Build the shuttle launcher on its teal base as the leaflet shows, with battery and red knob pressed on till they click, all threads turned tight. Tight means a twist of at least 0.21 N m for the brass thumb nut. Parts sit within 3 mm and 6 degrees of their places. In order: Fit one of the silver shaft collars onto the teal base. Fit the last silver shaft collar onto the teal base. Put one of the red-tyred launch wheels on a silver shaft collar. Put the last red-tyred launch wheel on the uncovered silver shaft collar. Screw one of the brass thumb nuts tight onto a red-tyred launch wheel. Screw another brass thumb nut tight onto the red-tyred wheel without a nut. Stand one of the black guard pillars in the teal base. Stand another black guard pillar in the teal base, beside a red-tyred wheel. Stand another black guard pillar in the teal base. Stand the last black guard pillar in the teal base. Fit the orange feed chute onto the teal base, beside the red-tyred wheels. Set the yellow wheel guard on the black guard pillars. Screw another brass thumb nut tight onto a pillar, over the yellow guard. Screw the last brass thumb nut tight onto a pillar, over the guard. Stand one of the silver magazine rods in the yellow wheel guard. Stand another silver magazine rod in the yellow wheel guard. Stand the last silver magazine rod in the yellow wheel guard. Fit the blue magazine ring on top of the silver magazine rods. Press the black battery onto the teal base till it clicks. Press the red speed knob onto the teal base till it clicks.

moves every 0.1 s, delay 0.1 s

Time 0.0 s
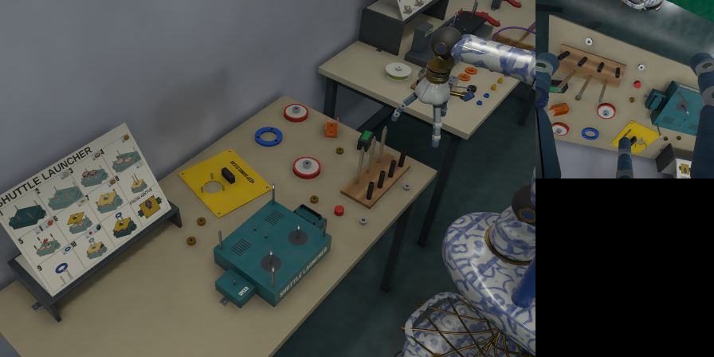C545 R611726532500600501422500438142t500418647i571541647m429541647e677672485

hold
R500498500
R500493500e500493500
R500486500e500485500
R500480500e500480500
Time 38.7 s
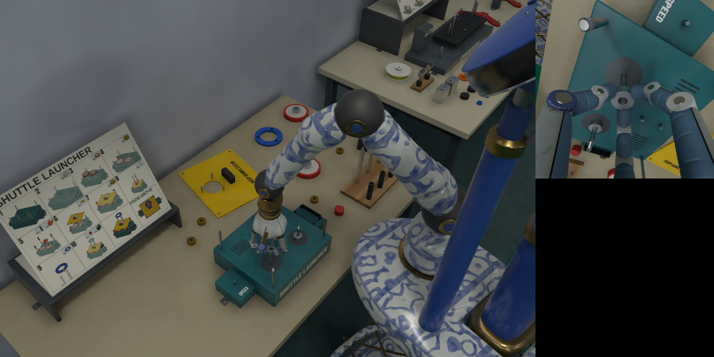C545 R503788471500600499427501569019t500482646i513508646m483509646e547659455

R500505500
R500505500
R500505500
R500505501
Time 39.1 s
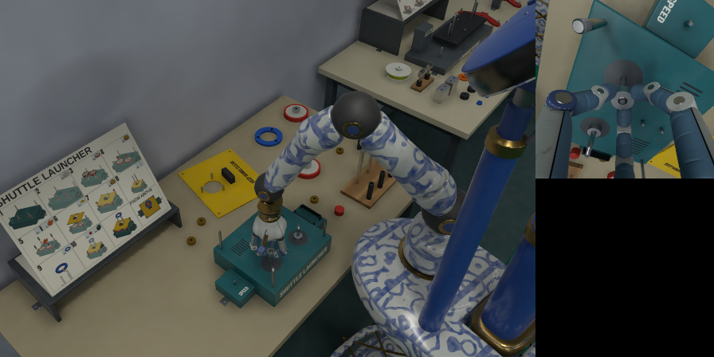C545 R503791471500600499427501569019t500482646i513508646m483509646e546661455

R500505501
R500506500
R500506500m514493493
R500505500
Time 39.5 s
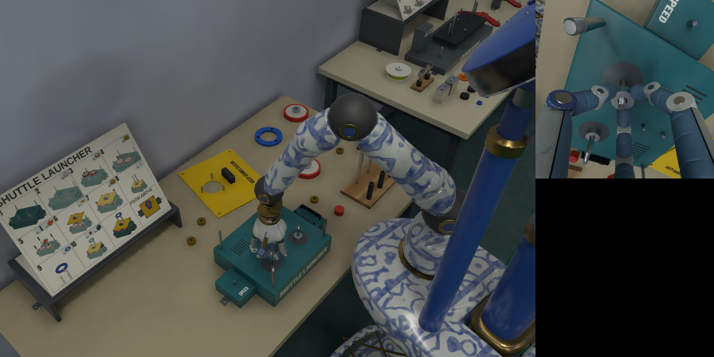C545 R503793471500600499427501569019t500482646i513508646m483509646e544662456

R500505500
R500505500
R500505500
R500505500
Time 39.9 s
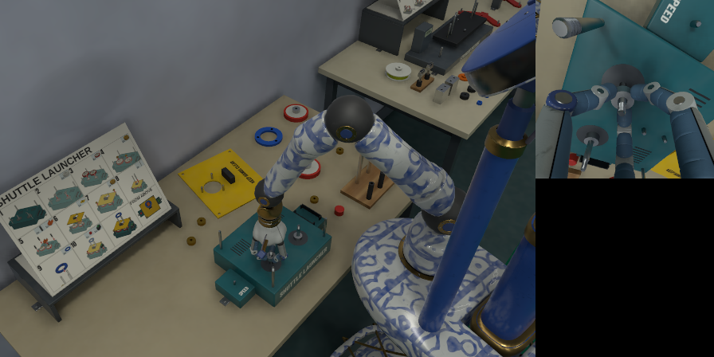C545 R503796471500600499427501569019t500482646i513508646m483509646e543664456

R500505500
R500505500
R500506500
R500506500
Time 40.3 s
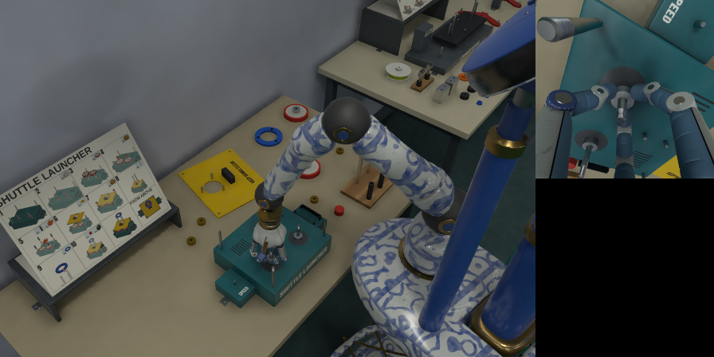C545 R503798471500600499427501569019t500482646i513508646m483509646e542665457

R500505500
R500505500i489493494
R500505500
R500505500
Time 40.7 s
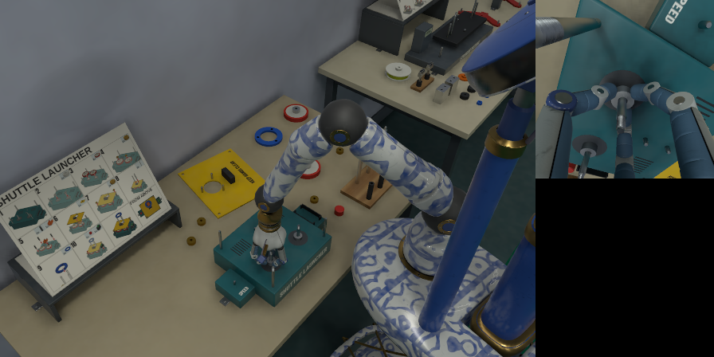C545 R503801471500600499427501568019t500482646i513508646m483509646e540667457

R500505500
hold
R500500500
hold
hold
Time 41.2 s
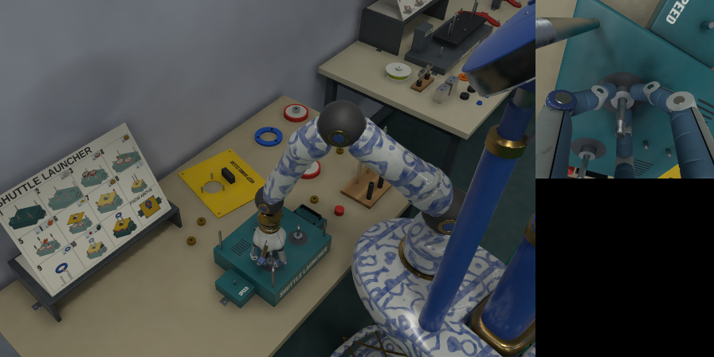C545 R503802471500600499427501568019t500482646i513508646m483509646e540668458

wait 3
R500499500t500506497i493497497m508496496
Rt500501500i499499500m502499500
R500499501t500499500i501500500m499500500
R500497501t500499500i501501500m499501500
R501491503t500498499i501501499m498501499
R502482506t500498499i502501499
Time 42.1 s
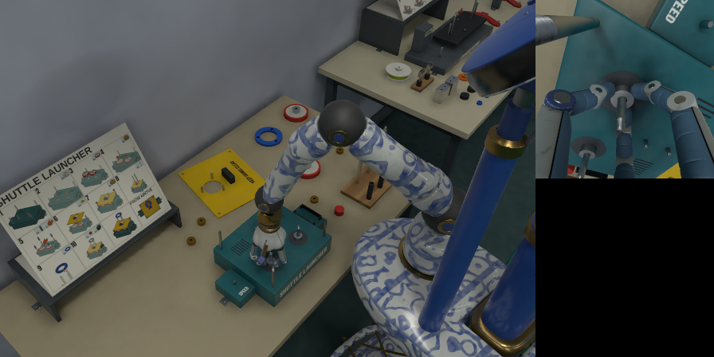C545 R503800471500600499427501568023t500479646i515508647m482510646e541666458

R505470516501501501500t500493500i509505500m494504500
R508461527500502500500t500487501i514508501m489507501
R510457536500502500500t500488501i514508501m489507501
R512459543500502500500
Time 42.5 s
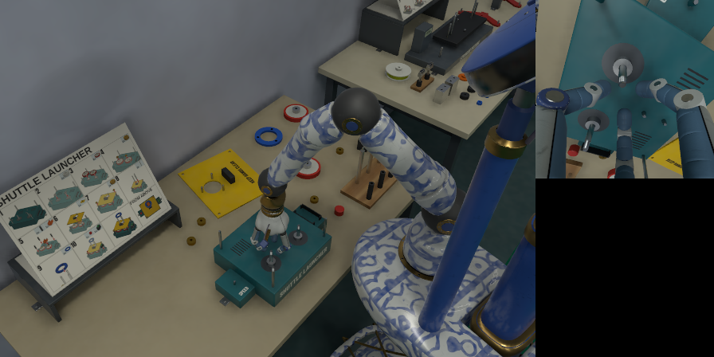C545 R505788478499600500428500570037t500472646i522512646m477513646e548659459

R514468550500502499500t500497500
R515480555500503499500
R516491559500503499500t500499500
R517497561500502500500
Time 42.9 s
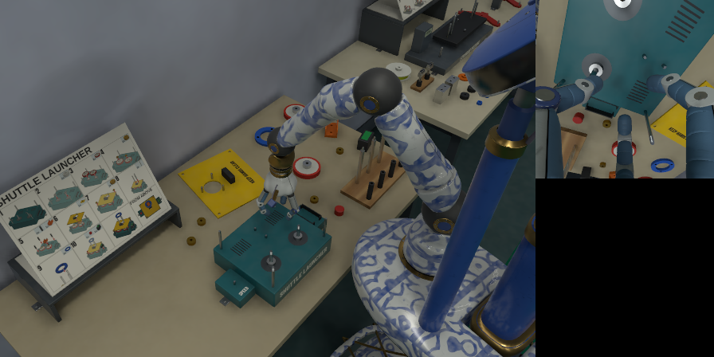C545 R511774500499600500431500572055t500465647i531518647m469518647e558654467

R518500560500502500500
R518500560501503500500
R517500561501503500500
R517500561501502500500
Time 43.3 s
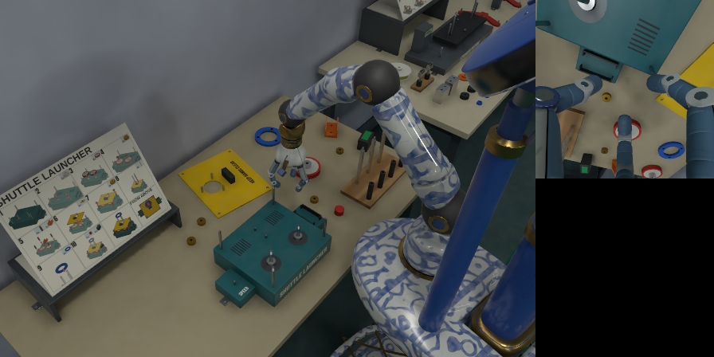C545 R519773527500600499433500575056t500464647i531518647m469518647e559658481

R518500561501502500500
R518501560501502500500
R517503560501503501500
R516507559501503501500
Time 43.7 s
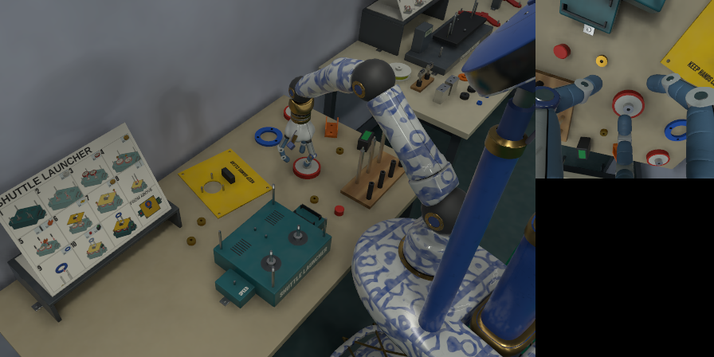C545 R528774558500600499436501577056t500464647i531518647m469518647e562670499

R515520554501502500500
R513534547501502500500
R510545537501503501500
R507549526502503501500
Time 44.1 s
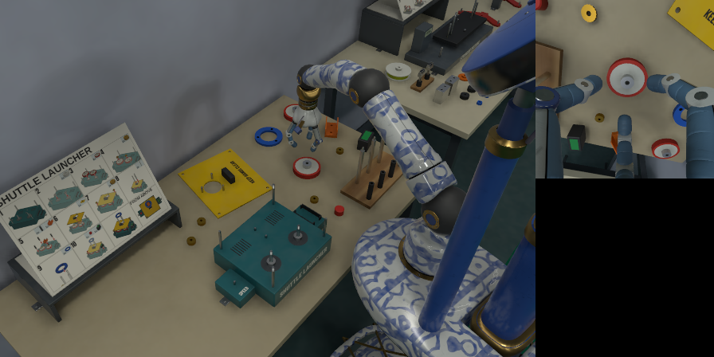C545 R534782578501600499439501579056t500464647i531518647m469518647e563685511

R505544518
R503536512501501501500
R501526507
R500516503
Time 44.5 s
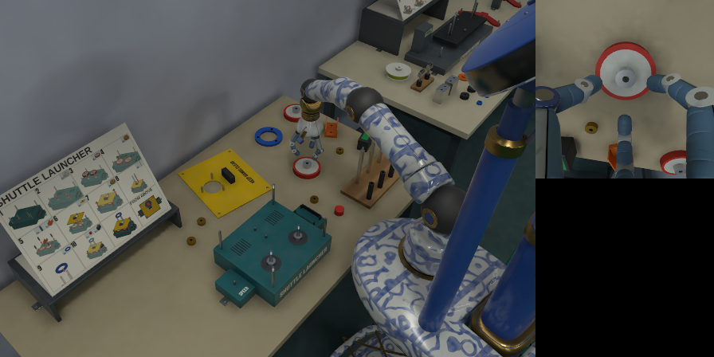C545 R537801587500600500441500581056t500464647i531518647m469518647e565704519

R499508500501500500500
hold
hold
hold
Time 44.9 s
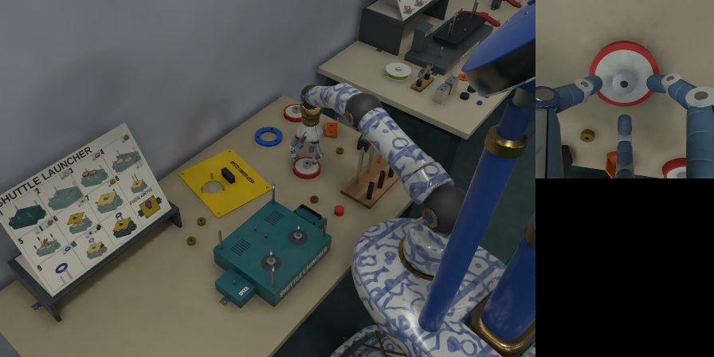C545 R537806588500600500442500581056t500464647i531518647m469518647e565707520

R500509500500501500500t500505500i495497500m504498500
R500519499
R500520499t500505500i495497500m504498500
R500514500t500505500i495497500m504497500
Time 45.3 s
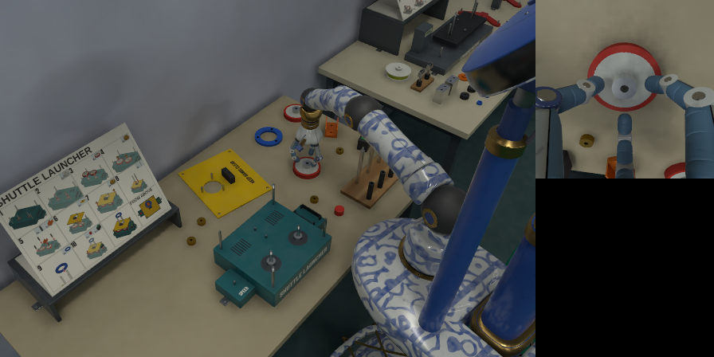C545 R537811588500600500442500582048t500468647i527516647m472516647e564712521

R500508500t500505500i495497500m504497500
R500503500t500505500i495497500m504497500
Rt500505500i495497500m504498500
Rt500505500i495497500m504498500
